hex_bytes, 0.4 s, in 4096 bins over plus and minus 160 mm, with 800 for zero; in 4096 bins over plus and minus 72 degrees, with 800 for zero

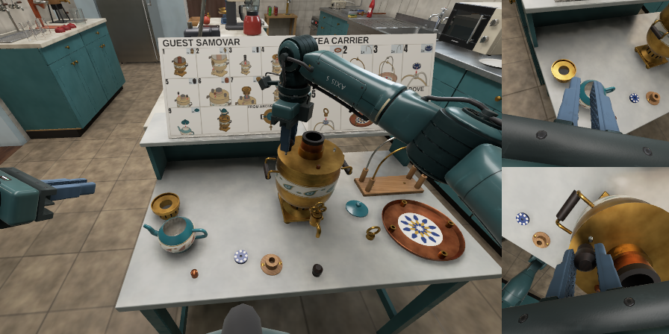R 93 331 485, 1 100 -2, 54 1 84, 24. L -306 299 299, 36 58 73, 90 0 -44, 14. Base. Camera 1347, 0 64 76, 100 0 0

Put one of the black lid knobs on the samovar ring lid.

81D83D8437F87FA63EDDB800800800800800800DFA800800800
